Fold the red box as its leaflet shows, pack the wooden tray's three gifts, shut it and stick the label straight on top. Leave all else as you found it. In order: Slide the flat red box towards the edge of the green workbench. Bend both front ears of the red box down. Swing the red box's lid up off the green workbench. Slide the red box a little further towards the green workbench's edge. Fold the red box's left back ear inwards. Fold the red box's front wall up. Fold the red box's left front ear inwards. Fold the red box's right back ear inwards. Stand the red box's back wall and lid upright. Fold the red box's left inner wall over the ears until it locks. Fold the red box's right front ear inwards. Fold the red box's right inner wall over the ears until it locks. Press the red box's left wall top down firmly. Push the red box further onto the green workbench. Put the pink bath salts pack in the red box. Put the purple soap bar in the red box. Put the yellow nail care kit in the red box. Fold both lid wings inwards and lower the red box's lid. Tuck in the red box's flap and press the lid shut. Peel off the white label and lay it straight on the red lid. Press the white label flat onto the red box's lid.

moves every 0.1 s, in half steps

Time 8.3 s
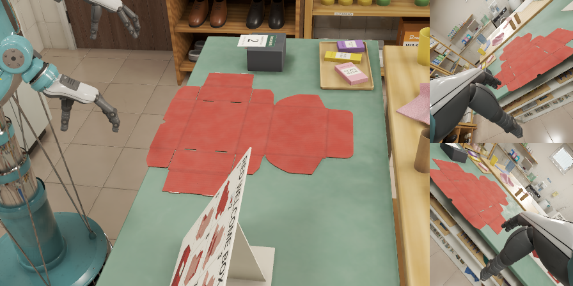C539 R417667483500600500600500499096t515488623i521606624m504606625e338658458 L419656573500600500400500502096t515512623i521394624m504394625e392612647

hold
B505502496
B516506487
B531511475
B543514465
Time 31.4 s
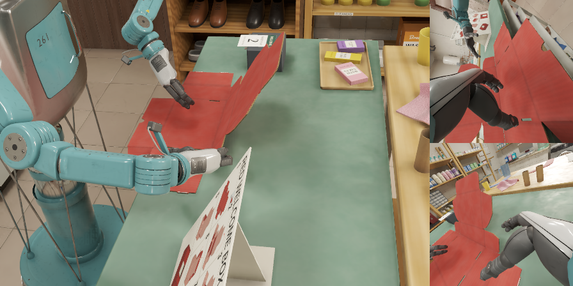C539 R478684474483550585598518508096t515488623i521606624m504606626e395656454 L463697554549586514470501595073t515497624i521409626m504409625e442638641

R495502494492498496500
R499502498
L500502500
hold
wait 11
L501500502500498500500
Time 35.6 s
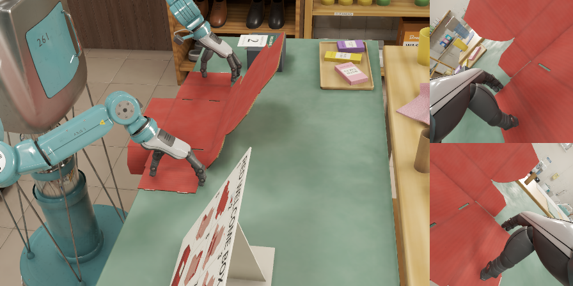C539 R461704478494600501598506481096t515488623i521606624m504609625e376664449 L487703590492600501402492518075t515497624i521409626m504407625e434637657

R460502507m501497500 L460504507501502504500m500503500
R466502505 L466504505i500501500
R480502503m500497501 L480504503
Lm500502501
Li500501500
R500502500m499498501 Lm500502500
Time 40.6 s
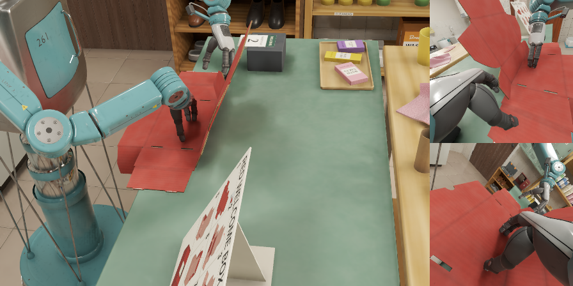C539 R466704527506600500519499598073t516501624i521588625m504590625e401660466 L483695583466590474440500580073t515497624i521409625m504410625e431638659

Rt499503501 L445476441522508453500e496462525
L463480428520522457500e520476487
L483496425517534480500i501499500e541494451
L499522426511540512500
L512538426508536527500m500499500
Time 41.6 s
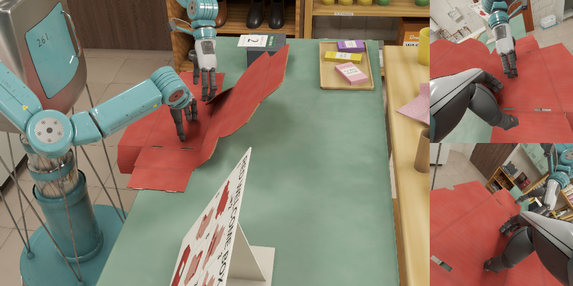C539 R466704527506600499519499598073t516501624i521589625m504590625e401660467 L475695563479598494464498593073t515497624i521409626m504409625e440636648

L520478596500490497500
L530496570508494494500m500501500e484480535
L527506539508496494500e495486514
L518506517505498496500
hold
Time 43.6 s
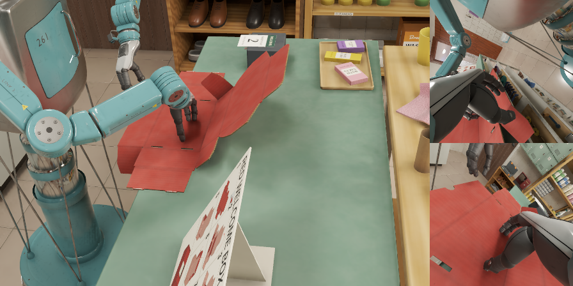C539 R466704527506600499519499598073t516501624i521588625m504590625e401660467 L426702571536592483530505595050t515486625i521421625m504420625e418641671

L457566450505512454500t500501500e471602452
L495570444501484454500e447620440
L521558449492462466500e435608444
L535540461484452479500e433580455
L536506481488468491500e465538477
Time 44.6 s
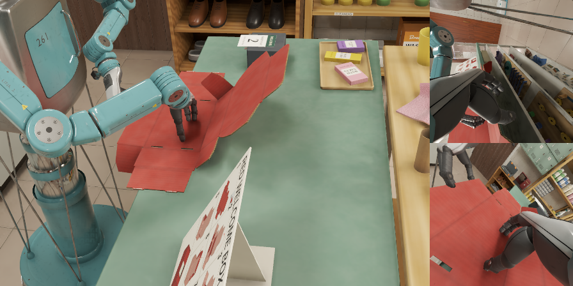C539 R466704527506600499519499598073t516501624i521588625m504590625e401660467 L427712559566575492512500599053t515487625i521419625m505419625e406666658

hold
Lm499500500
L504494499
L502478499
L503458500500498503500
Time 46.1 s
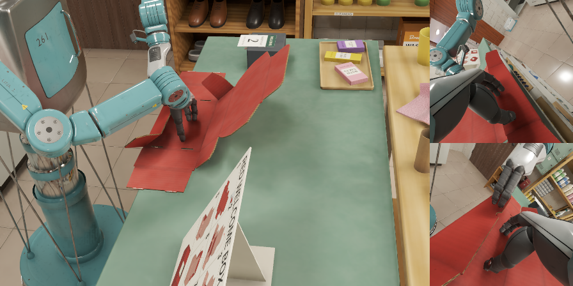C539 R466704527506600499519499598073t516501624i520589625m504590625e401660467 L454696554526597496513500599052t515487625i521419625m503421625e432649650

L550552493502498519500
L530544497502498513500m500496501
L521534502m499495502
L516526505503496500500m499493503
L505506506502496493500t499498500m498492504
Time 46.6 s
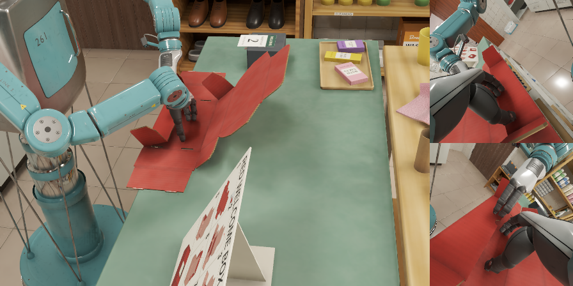C539 R465704527506600499519499598073t514502624i520589625m504590625e401660467 L457699553520598496513501599051t516487624i521419625m505423623e434649646

L489484508500498487500m498491504
L463462511500498483500m498492504
L438458511498498477500
L418476514498500471500
L418496514498500474500
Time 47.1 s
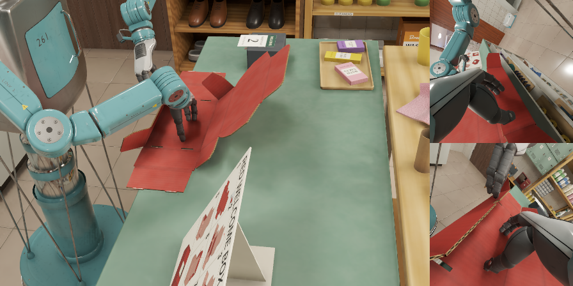C539 R466704527506600499519499598073t515501624i521589625m504590625e401660467 L444692556540592495512500599055t515486624i521419625m503415627e429650653

L437508510m501502499
L462512506500500500500m501504498
L485510504m501504498
Lt500501500
L502502499
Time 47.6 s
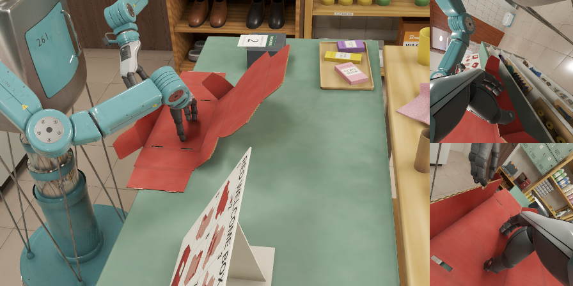C539 R466704527506600499519499598073t515501624i521589625m504590625e401660467 L437693557542591495512500599053t515486624i521419625m504419625e424654655

Lm500501500
hold
hold
L503492510499500506500t500505500i500496500m500495500
L499480526498504511500t500510500i500490500m500490500
L490466553501516524500
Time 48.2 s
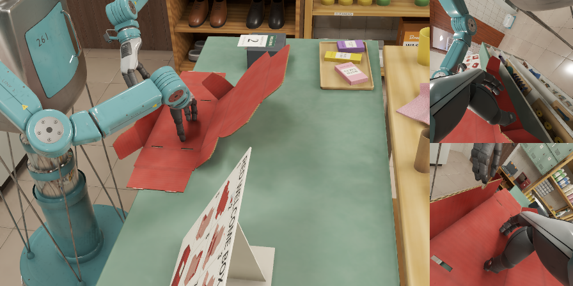C539 R466704527506600499519499598073t515501624i521589625m504590625e401660467 L436691560538592494513501599062t515491624i521415625m504415625e425651658

L479458576504526535500
L484472592513534530500m500498500
L499500598520542517500
L522536586514538509500
L543562563500526507500
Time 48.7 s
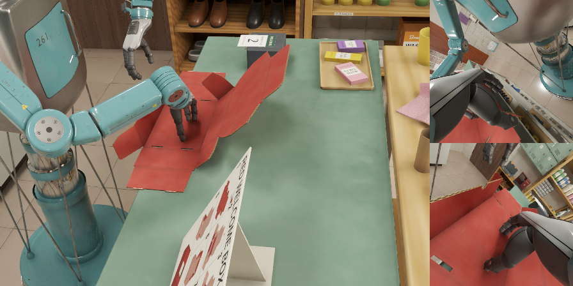C539 R466704527506600499519499598073t515501624i521589625m504590625e401660467 L434689582518598496542496591073t515497624i521409625m504409625e420633673

L540564540494512512500
L523548520495506516500
L509528506497502512500
hold
hold
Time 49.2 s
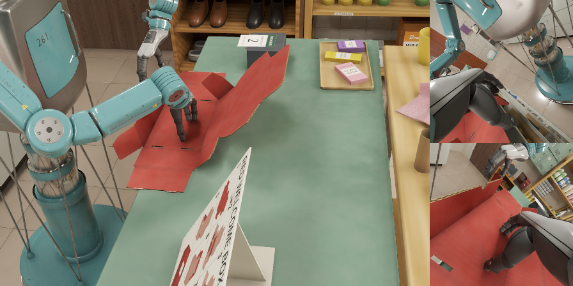C539 R466704527506600499519499598073t515501624i521589625m504590625e401660467 L439699587509599491548504588073t515497624i521409625m504409625e419635673

hold
L507498512503494498500
L515496526505484494500
L532494536504466489500
L547494539500448487500
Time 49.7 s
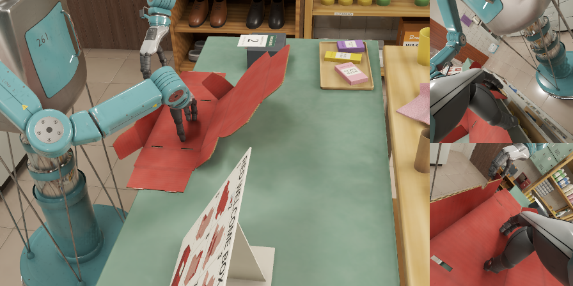C539 R466704527506600500519499598073t515501624i521589625m504590625e401660467 L442698592514599495536499593073t515497624i521409625m504409625e415632677

L556500521487442490500
L558508494475444496500
L556508465468448504500e504512495
L553504445470452510500
L552502426477470520500
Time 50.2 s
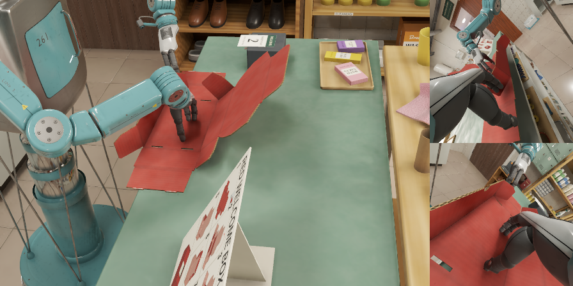C539 R466704527506600499519499598073t515501624i521589625m504590625e401660467 L456699588519597484487518597072t515497624i521409625m504410625e413633678

L539502413488488527500
L500508407506496528500
L459514413521496524500
L433514435528496517500
L438508464526498508500
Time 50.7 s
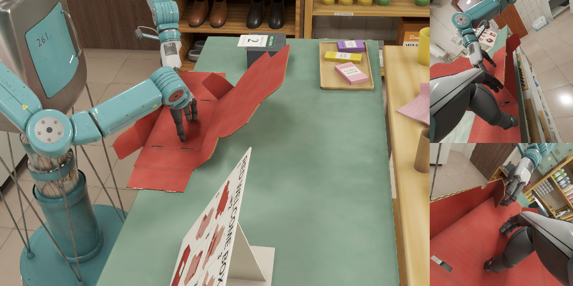C539 R466704527506600499519499598073t515501624i521589625m504590625e401660467 L452701567498600492477508597072t515497624i521410625m504409625e426644662

L489502496506500501500
L548496524482500496500
L569492558472502486500
L556488581475506476500
L522490579489506476500
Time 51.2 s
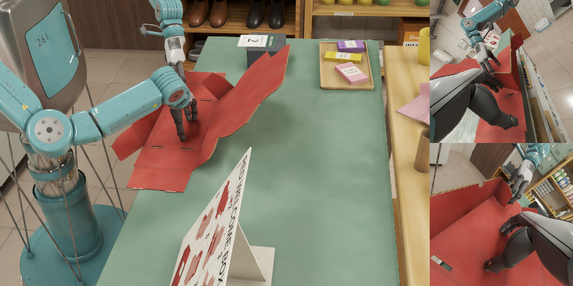C539 R466704527506600499519499598073t515501624i521589625m504590625e401660467 L459699576507598482480519596073t515497624i521409625m504409625e421639670

L495496556501504482500
L489500528503504490500
hold
hold
hold
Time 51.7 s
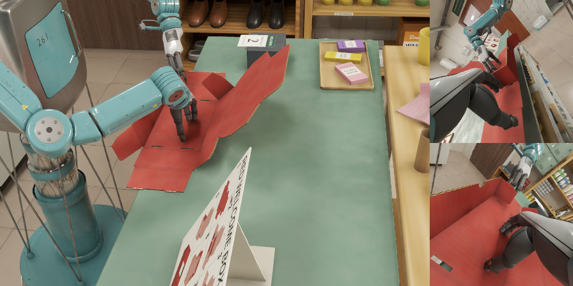C539 R466704527506600500519499598073t515501624i521589625m504590625e401660467 L458699584515597481484521596073t515497624i521409625m504409625e415635675

L502502499
hold
hold
L502502499
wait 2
L502500506502494503500t500494500i500507500m500506500
L500494513506486508500t500489500i500512500m500511500
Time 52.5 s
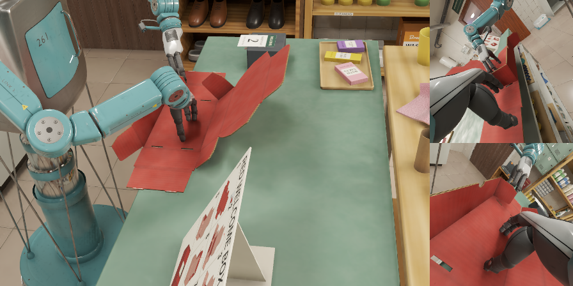C539 R466704527506600499519499598073t515501624i521589625m504590625e401660467 L458698585514598483481519596066t515494624i521413625m504413625e415635676

L491474514514472515500t500493500i500507500m500508500
L483454510521456522500t501490500i500506500m500503500
L476430495518448521500t500498500m500503500
L471414475509450516500t500497500i500503500m500504500
L467430440498456514500t500490498i500508499m500505499
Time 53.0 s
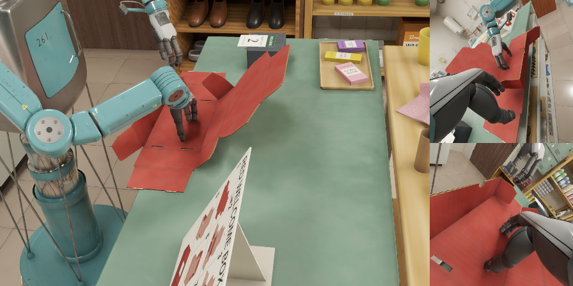C539 R466704527506600499519499598073t515501624i521589625m504590625e401660467 L451682583502600498444503583048t515485624i521422625m504421625e416633676

L465462411491462514500t500499500i500501500m500502500
L471500409493460518500
L478530424499452518500
L484558439504442509500
L491572444512440499500
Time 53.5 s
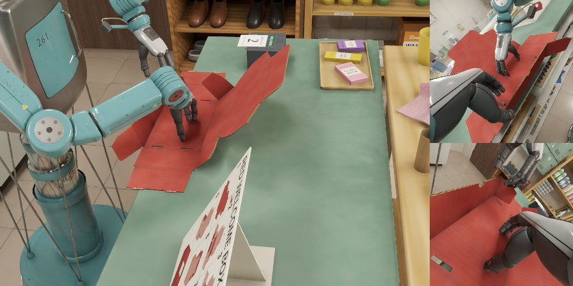C539 R466704527506600499519499598073t515501624i521589625m504590625e401660467 L444688563493600494414497550046t515484624i521423625m504423625e428651654

L496560455513456490500
L500540467512478489500
L502522483508492491500
hold
hold
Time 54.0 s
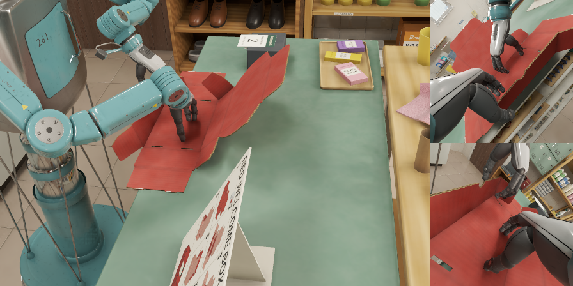C539 R466704527506600499519499598073t515501624i521589625m504590625e401660467 L444695558500600500407500536046t515484624i521423625m504423625e428661638

hold
L512502496e508492501
L522502496
L531502494
L532500493
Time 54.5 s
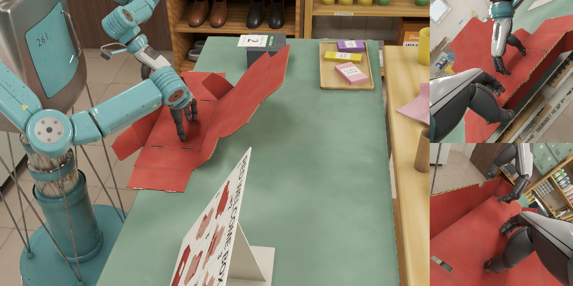C539 R466704527506600499519499598073t515501624i521589625m504590625e401660467 L448695557500600500407500536046t515484624i521423625m504423625e430659638

L537500492
L535500493
L510500497
L482502503
L474502505
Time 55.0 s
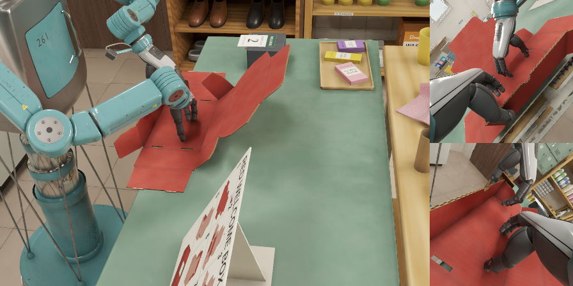C539 R466704527506600499519499598073t515501624i521589625m504590625e401660467 L450695556500600500407500536047t515485625i521423625m504423625e431659637

L479502506
L488502501
hold
hold
hold
R500502500 L496500505503502508500t500505500i500494500m500494500
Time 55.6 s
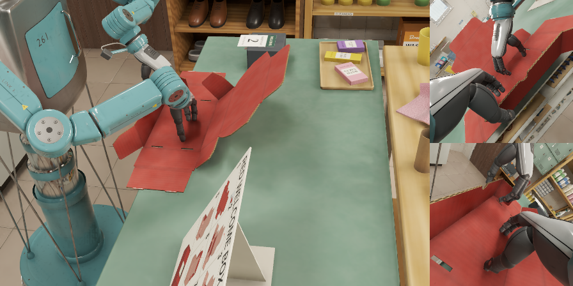C539 R466704527506600499519499598073t515501624i521589625m504590625e401660467 L447695557500600500407500536047t515485625i521423625m504423625e430660638

R500482503 L490494513506508515500t500511500i500488500m500488500
R497466492504498502500 L488478517516528521500t500512500i500488500m500488500
R491458469504500505500t500499499i500501500 L492462516521550522500e536448508
R487470427502508516500 L505456506520562513500e539442508
R490480390498520524500 L518458497511566502500
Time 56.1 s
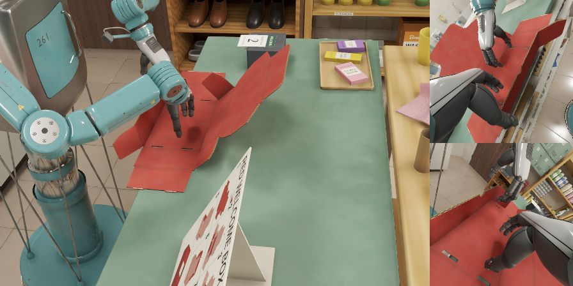C539 R464697520500600501521499598072t515503624i521590625m504590625e401657462 L445688560489598516424481562072t515497625i521410625m504410625e436651640

R498482371494538522500 L529468488502566493500
R510476374491552514500 L537478482495564486500
R520474394494558509500 L538492477492562483500
R522478426499550506500e481480464 L533502477491552484500
R512490466m500501500 L519504488496528491500
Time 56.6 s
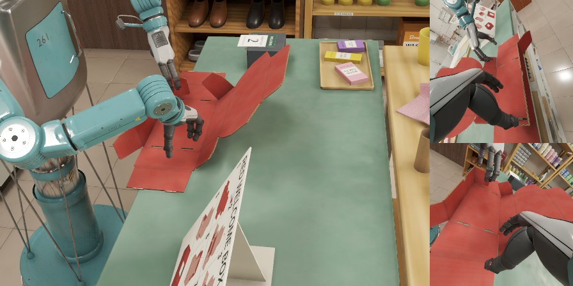C539 R466691491487599501559507580073t515502624i521590625m504590625e394652448 L455683556510598515467489594073t515497625i521409625m504409625e439644643

R504498492500508500500 L505502496
hold
R500502500500500500500
hold
R500500500 L500500500
R500498497500502500500 L502500499499502498500
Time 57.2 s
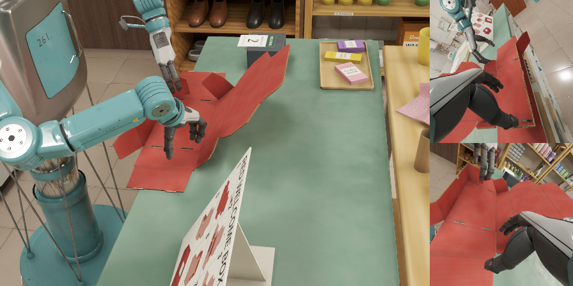C539 R467691490487599501562507578073t515502624i521590625m504591625e393651448 L455683555511598514470490595073t515497625i521409625m504409625e439644643

R504498492501506502500 L502500499499506498500
R510496477504520502500 L511508492496524495500
R520490460510540503500 L524518479493546490500
R527492450514554505500 L533534470489560498500
R531498451519558506500 L537548462488562517500
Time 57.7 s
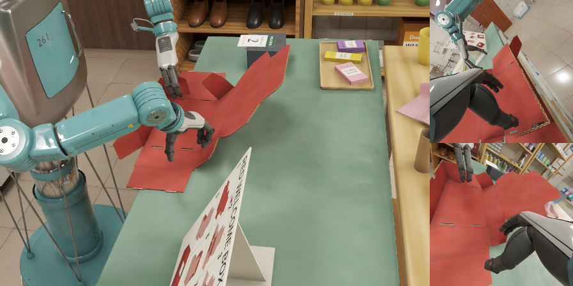C539 R470689483486598511580504560073t515502624i521590625m504591625e391651445 L460687551517598505498495600073t515497625i521409625m504409625e439644642

R535510461522556509500 L531552469490546523500
R540524470524550512500 L518548481493522518500
R534542492528530514500 L504548495497506510500
R523564518535500516500 L497550502
R513558530528482511500 L498550504
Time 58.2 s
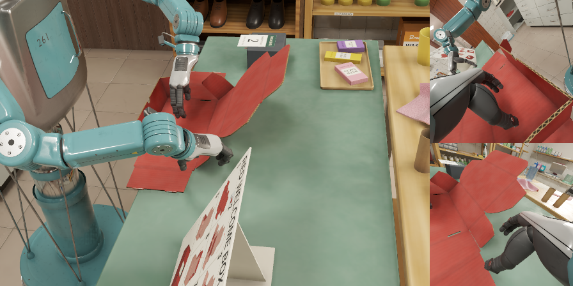C539 R479697480481590540594505533073t515502624i521590625m504591625e395654451 L463700546504600497520502598073t515497625i521409625m504409625e439648635

R502532529515478504500 L500546503
R496510515504484499500 L500530500
Lt499498500
Lt499496500
R503502500
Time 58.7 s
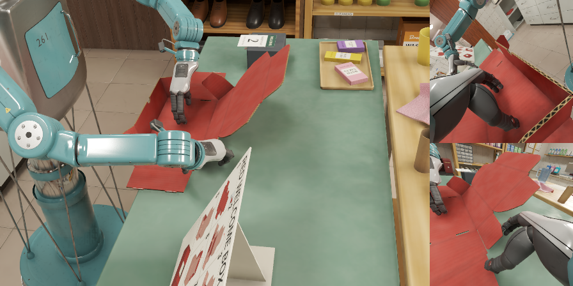C539 R478701484475587544590503544073t515502624i521590625m504591625e399654456 L463704546505600498519501598076t516500624i521410625m504410625e439650634

L499524506500500500500t499495500
Lt499495501
Lt499494501
hold
Lt499493501i500500501
R504502499
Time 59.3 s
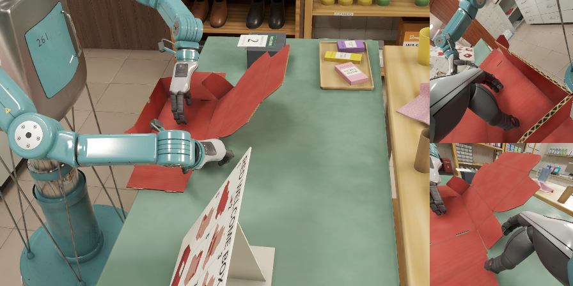C539 R478701484475587543590503544073t515502624i521590625m504591625e399654456 L463704546505600498519501598075t516499624i521409626m504409625e439650634

R504504499 Lt498493501
Lt498492501
Lt499493501i500501500m500501500
Lt500489500i500505500m500503500
Lt500482500i500509500m500505500
R499500498 Lt500480500i499511501m500505500
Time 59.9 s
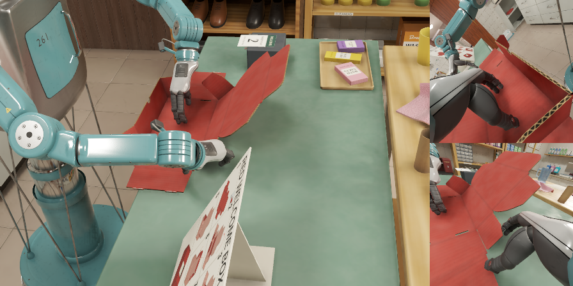C539 R478701484475587543590503544073t515502624i521590625m504591625e400654456 L463704546505600498519501598073t516499624i521409625m504413625e439650634

R483494498506496501500 Lt500482500i499510500
R463486498511492502500 L498526504t500487500i500507500m500500499
R444474505509490498500 Lt500491500i500505500m500498500
R432468513496492495500 Lt500493500i500503500m500497500
R447472520472498486500t500500501i501499501 Lt500494500i500502500m500497500
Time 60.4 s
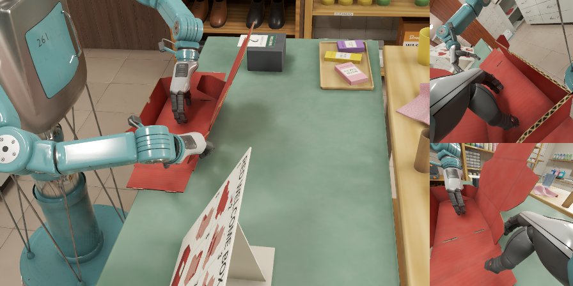C539 R466696485475587542587501549074t515502624i521592625m504591625e389657449 L463704546505600498519501598071t516498624i521411625m504412625e439650634

R472480523449504479500i501499501 Lt500495500i500501500
R486484528437506473500 Lt500496500
R489486531441506472500 Lt500496501i500500501
R490486540462498473500 Lt500497501m500499501
R497488545486484481500 Li500499500m500499500
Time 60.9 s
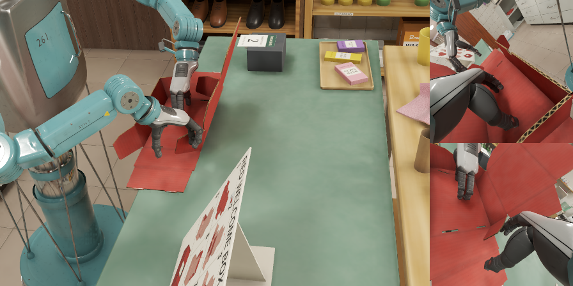C539 R462692492499600500589501546073t515502625i521590626m504591625e381656444 L463704546505600497519502598073t516498624i521412626m504410625e439650634

R503494548515464496500
R513500548534452515500 Lt500497500
R524514555531456531500
R534528565515464539500
R544540565496476528500
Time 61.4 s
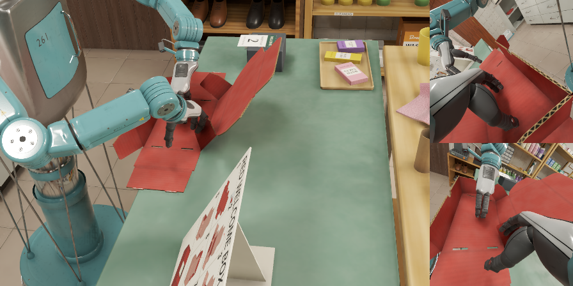C539 R466695507476596514567506574073t515502625i521590626m504590625e395655453 L463704546505600498519501598073t515498624i521411625m504410625e439650634

R541536547487488510500
R502504506498502497500
R467470463510512493500
R463462421508514491500
R479472403500512493500
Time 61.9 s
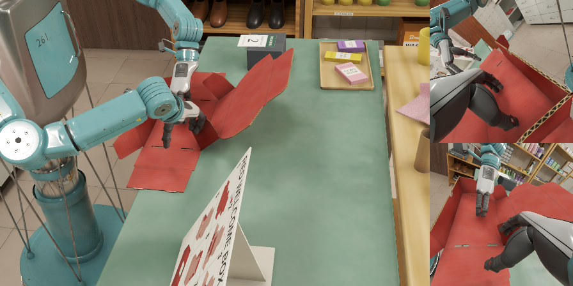C539 R464692500480597515570503571073t515502625i521590626m504591625e394655452 L463704546506600498519501598073t515498624i521411625m504410625e439650634

R500492417492508493500
R508508444488504494500
R508510471
R506506491496500498500
hold
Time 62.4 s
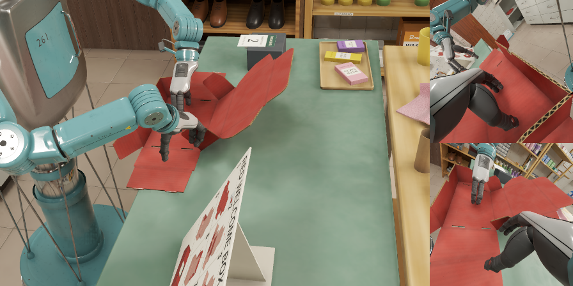C539 R465693490485598509572505569073t515502625i521590626m504591625e389653446 L463704546505600498519501598073t515498624i521411625m504410625e439650634

hold
hold
Rt500498499i500503499m500502500
R505502496505506504500
R507502492512512509500t500499500i500502500
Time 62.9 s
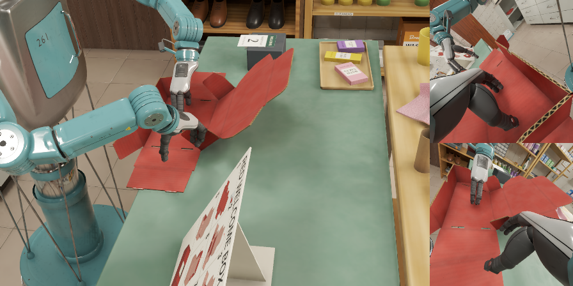C539 R465693490483598512574504567077t515501624i522593625m504593625e389653446 L463704546505600498519501598073t515498624i521411625m504410625e439650634

R510508487525524516500
R515512484539536525500
R518518484546540531500
R522524489547536529500
R532528493554532525500
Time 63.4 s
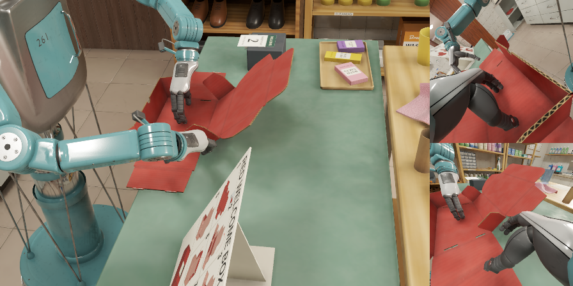C539 R469696488472580553590503543077t515501625i522593626m504593625e390656449 L463704546506600498519501598073t515498624i521411625m504410625e439650634

R542532496559528518500
R544538505546520515500
R540542520528512514500
R530530553510504510500
R519514576498500504500
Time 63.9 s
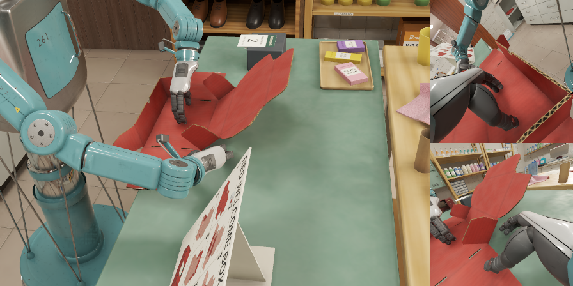C539 R478703496472557577595503532077t515501625i522593626m505593625e403657464 L463704546505600498519501598073t516498624i521411625m504410625e439650634

R498494557494502492500
R474480522492506483500e423540458
R461474505492512473500
R456486511490520460500
R454496519487526450500
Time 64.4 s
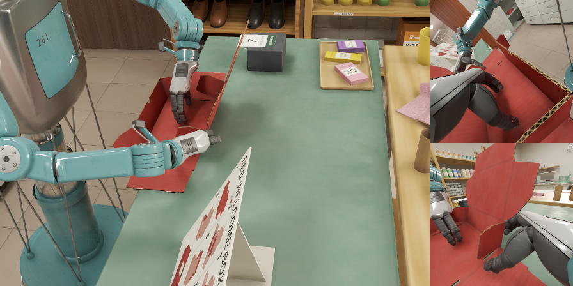C539 R471699503496568573596482522077t515501625i521593626m505593625e383667456 L463704546505600498519501598073t516498624i521411625m504410625e439650634

R462504516490528457500i499500500
R476512508495524474500
R491520502i500499500
R502524499i500498500
R504524502
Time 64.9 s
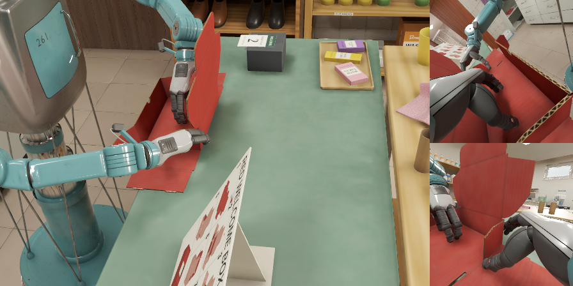C539 R467701503517569570594467509076t520502625i521594625m505593625e367673455 L463704546506600498519501598073t515498624i521411625m504410625e439650634

R502522506t495498500i501498500
Rt492498499
Rt491498499
Rt490498499i500498500
Rt489498499
Rt488498499 Le478536494
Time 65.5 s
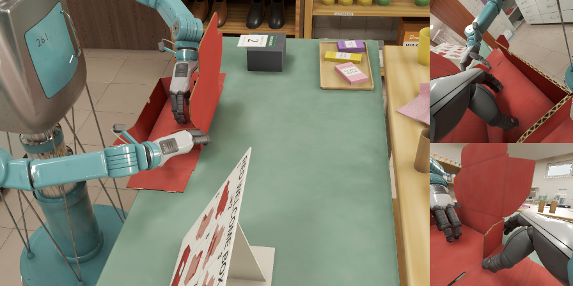C539 R468701503516569570594468509077t520501624i521593625m505593625e367673456 L463704546506600498519501598073t515498624i521411625m504410625e439650634

Rt487498499 Le463558488
Rt486498500i500497501 Le458564481
R499518506499498498500t485498500 L500524503e456560478
Rt484498499 Le455558474
Le454554469
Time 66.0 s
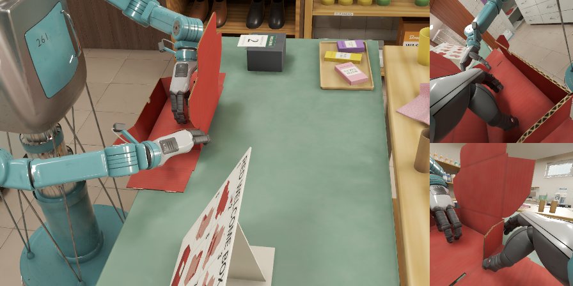C539 R468701503516569571595469509076t519502625i521593626m505593625e368672455 L463704546506600498519501598073t515498624i520411625m504410625e430663629

Rt483498498i501498500 Le453552465
Le453548461
R499522506t482497498 Le452544456
Le461532465
Rt481497497
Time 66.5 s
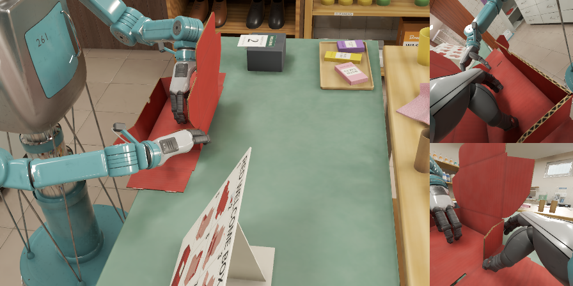C539 R468701503516569571595469509076t518502625i521592625m505593625e368672455 L463704546506600498519501598073t515499624i520411625m504410625e420673619

R499522506
Rt480497496i501499500
hold
Rt480497497
Rt480497497
L500510503501500504500
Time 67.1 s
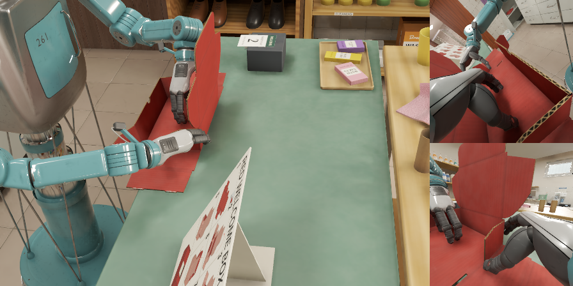C539 R467701504516569571595469509077t517501624i521593625m505593625e368672455 L463704546506600498519501598073t515498624i520411625m504410625e420673618

Rt479497497i501498501 L500490500502498506500e516488511
L498460501496504495500e518486524
L500430507486510481500t500500501
Rt478498497 L503422520475512464500t500501500i500499500m500499500
Rt478498497 L505424534469510449500
